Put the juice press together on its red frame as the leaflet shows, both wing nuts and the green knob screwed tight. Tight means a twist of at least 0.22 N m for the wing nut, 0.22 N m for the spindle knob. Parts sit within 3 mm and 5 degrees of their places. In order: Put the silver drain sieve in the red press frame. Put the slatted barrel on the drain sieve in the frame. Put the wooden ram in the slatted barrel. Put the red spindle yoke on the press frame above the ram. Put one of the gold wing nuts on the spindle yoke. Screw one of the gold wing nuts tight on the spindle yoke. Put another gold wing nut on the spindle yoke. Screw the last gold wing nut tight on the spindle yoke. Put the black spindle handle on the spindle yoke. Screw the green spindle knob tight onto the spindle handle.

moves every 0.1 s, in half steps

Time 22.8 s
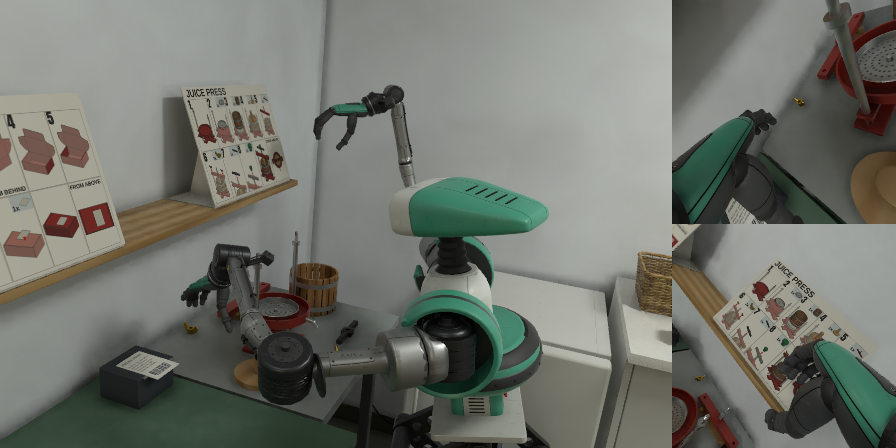C516 R499557660461592496409461491049t515515624i521579625m504579625r488580622l473582610e565601662 L438654565499600500560501420096t515531612i521376612m504375613r487375609l470379589e487628471

R498458499e498458493 L498460499e515468511
R497460501e496458492 L498462499e515472513
R496460501e494458492 L500460500e514474515
R496462501501500498500e494460492 L500462500501500498500e514476515
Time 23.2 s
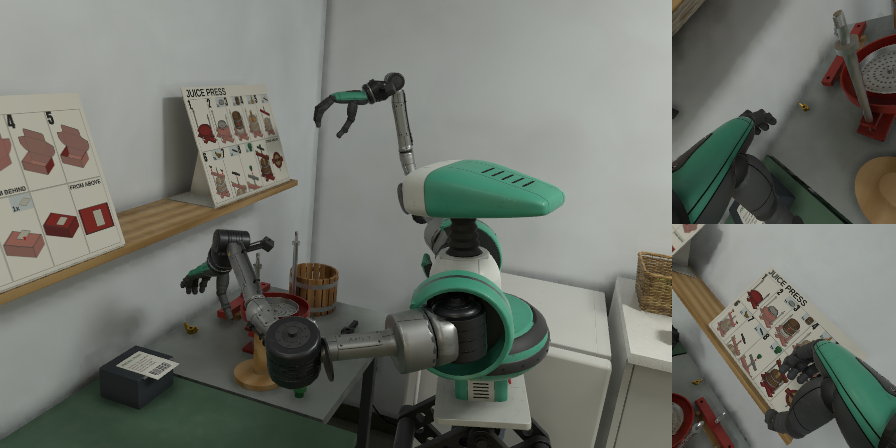C516 R499548660461592496408461491049t515515624i521579625m504579625r488580622l473582609e565592660 L438646565499600500560501420096t515531612i521376612m504375613r487375609l470379589e490622474

R496466501e494464494 L500468500e515480518
R496478501e495476496 L498482499e516488516
R496492501e492492498 L498494499498500499500e510502514
L500502500
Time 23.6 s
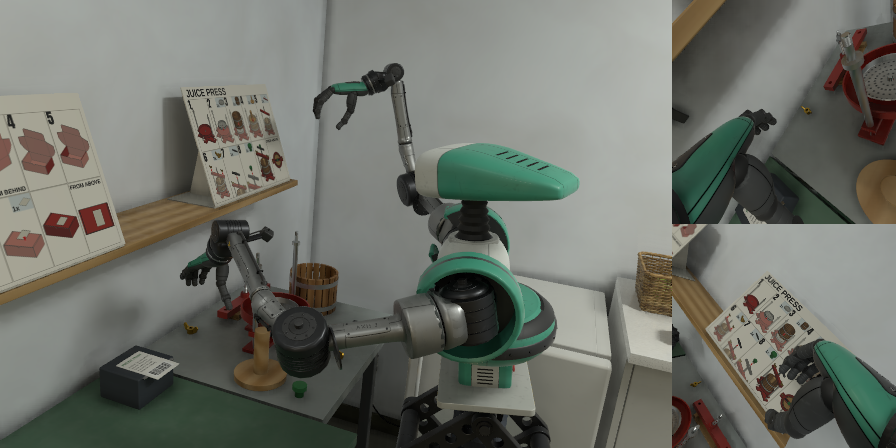C516 R498543660462592496408461491049t515515624i521579625m504579625r488580622l473582609e564587660 L437642565500600500560500420096t515531612i521376612m504375613r487375609l470379589e493619477

hold
hold
hold
R508526501498504499500 L494498479500508500500
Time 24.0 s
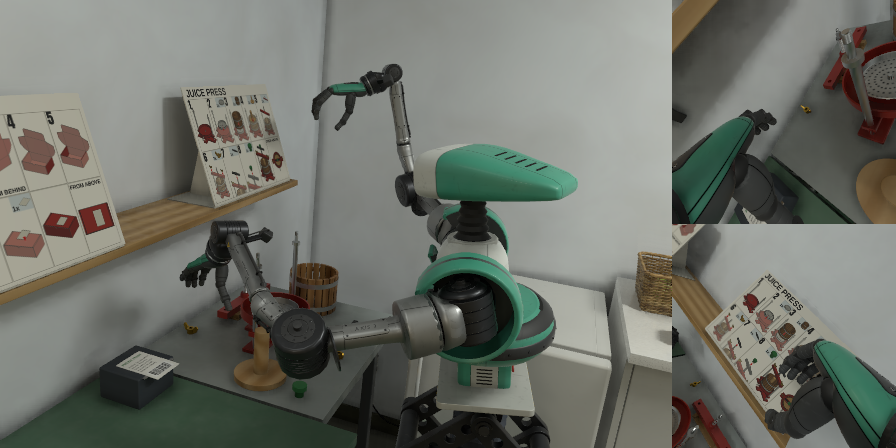C516 R497544660462592496408462491049t515515624i521579625m504579625r488580622l473582609e563588659 L437642565500600499560499420096t515531612i521376612m504375613r487375609l470379589e493620477

R511560504498508499500 L486500460502516501500
R515594507500514500500 L476504439502526501500
R517608506500516500500e631562530 L471504429500532500500
R518610504501516498500e670526520 L470504425500532500500
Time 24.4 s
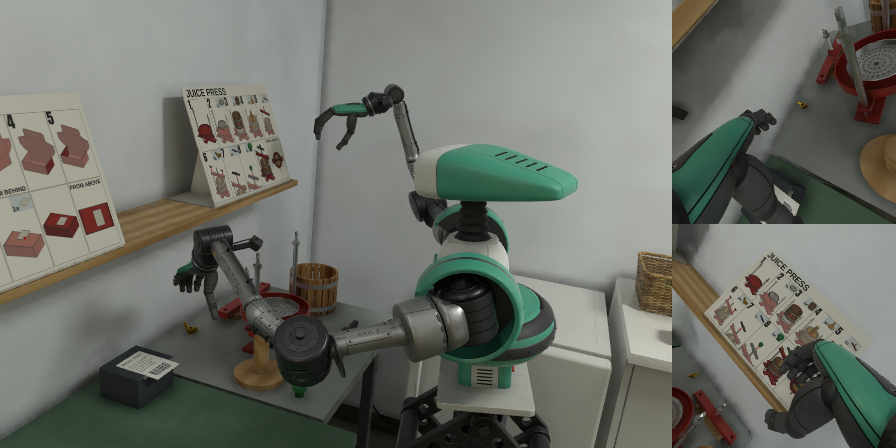C516 R499561662462592500408462499049t515515624i521579625m504579625r488580622l473582609e579600665 L433643554500600500546500411096t515531612i521376612m504375613r487375609l470379589e494621471

R519600500501512498500e685478495 L475502429502530501500
R517598499499512497500e674448471 L476504433502528501500
R518610502498514499500e657442452 L476502439500528500500
R519628506498518499500 L479506447500524500500
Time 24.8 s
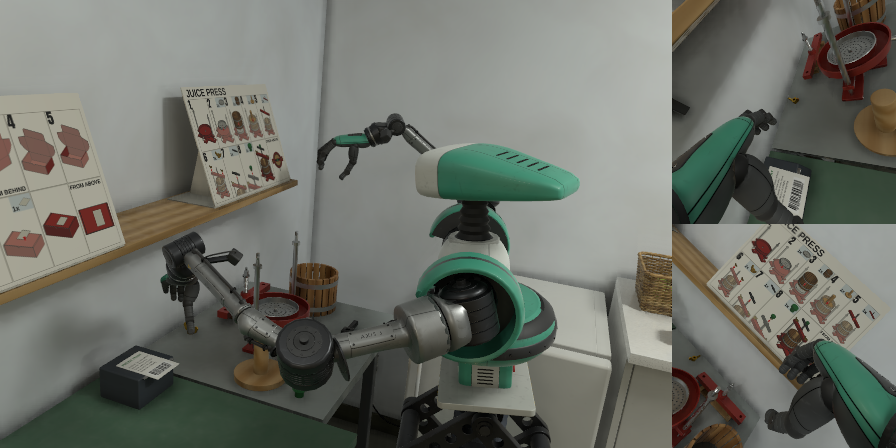C516 R503582662464593504407463508049t515515624i521579625m504579625r488580622l473582609e613593661 L428644541500600501527500404096t515531612i521376612m504375613r487375609l470379589e494620468

R522634509497520501500 L487502468500514500500
R522636509498520499500 L496500488
R521634507498518499500
R521634507498518499500
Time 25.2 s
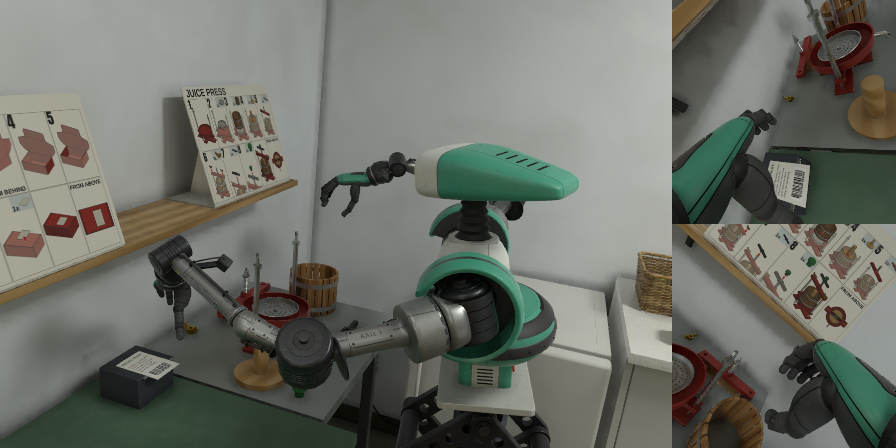C516 R507610664464593508409463521049t515515624i521579625m504579625r488580622l473582609e630587651 L426644536500600501521501402096t515531612i521376612m504375613r487375609l470379589e494619468

R522634505498520499500
R520632504499520497500e508502494
R518630504501516498500e499528508
R513622504500512500500
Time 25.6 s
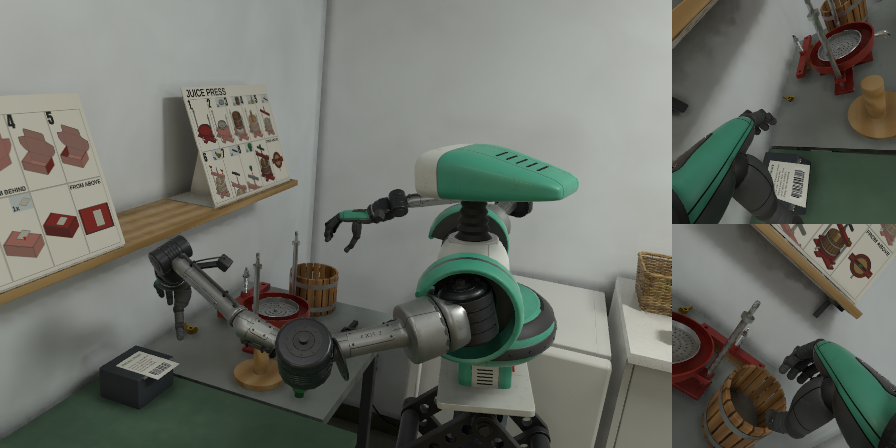C516 R511638665467593512413465533049t515515624i521579625m504579625r488580622l473582609e632587649 L426645536500600501521500402096t515531612i521376612m504375613r487375609l470379589e494620468

R508596501500508500500
R504568499
R501534498
R500512500
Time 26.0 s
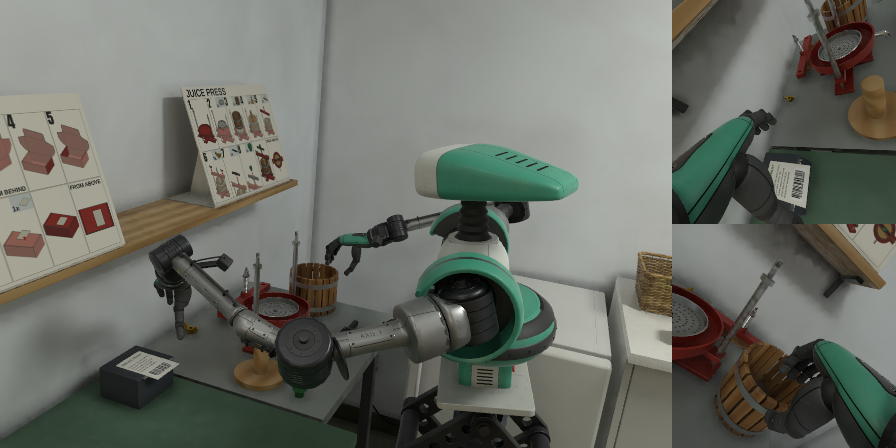C516 R512653665467593513414464536049t515515624i521579625m504579625r488580622l473582609e631593651 L426644537500600500521500402096t515531612i521376612m504375613r487375609l470379589e494620468

hold
hold
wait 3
R501498503
hold
